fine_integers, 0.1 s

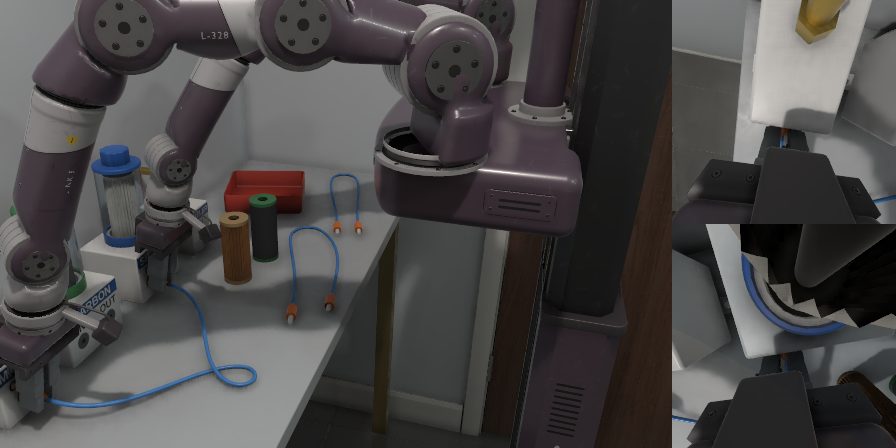R 509 107 838, 21 0 -98, 0 -100 0, 14. L 508 400 838, 21 1 -98, 0 -100 -1, 14. Base. Camera -34 875 1382, 26 -86 -44, -95 -30 0
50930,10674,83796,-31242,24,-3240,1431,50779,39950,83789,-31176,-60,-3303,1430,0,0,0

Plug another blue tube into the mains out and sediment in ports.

50802,10589,83666,-31252,31,-3306,0,50679,39853,83737,-31204,-14,-3317,14,-21,-3,3
